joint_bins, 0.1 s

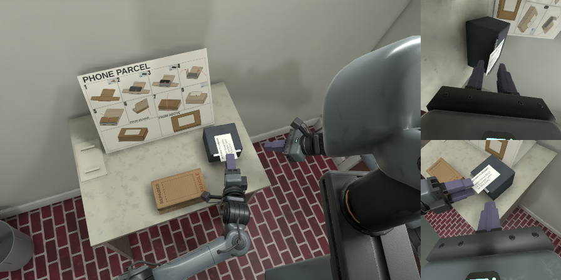R joints 30 38 -36 96 -63 -11 -138, 517 -108 954, 24 68 -69, 94 -34 0, 0. L joints 7 8 -66 89 62 -26 -75, 489 14 885, 94 1 -33, 33 9 94, 30. Torso joints 500. Base. Camera 94 154 1826, 45 -7 -89, 0 -100 8

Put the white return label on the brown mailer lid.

128 128 128 128 128 128 128 1 129 128 129 127 127 128 129 81 128 128 128 128
